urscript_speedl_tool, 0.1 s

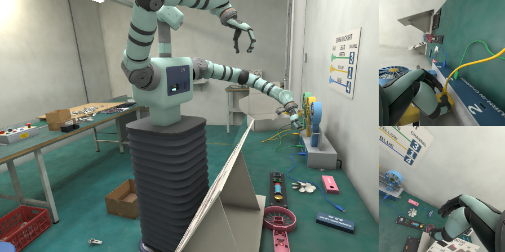R 204 -29 904, -1 100 0, 74 0 -67, 35, tips 12 15 104, 18 63 106, 4 63 105. L 553 380 1144, 50 84 -21, 39 0 92, 3, tips 14 -28 91, 15 -48 92, 6 -38 53. Base. Camera 485, -2 27 96, 100 7 0

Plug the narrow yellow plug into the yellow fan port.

speedl(in_tool([0.000, 0.000, 0.000, 0.00, 0.00, 0.00]), a=5) # right
rq_move(143) # right
set_thumb([0.000, 0.000, 0.000]) # right
set_index([0.000, 0.000, 0.000]) # right
set_middle([0.000, 0.000, 0.000]) # right
speedl(in_tool([0.003, 0.000, 0.008, 0.00, -0.19, 0.10]), a=5) # left
rq_move(255) # left
set_thumb([0.000, 0.000, 0.000]) # left
set_index([0.000, 0.000, 0.000]) # left
set_middle([0.000, 0.000, 0.000]) # left
set_base([0.000, 0.000, 0.00])
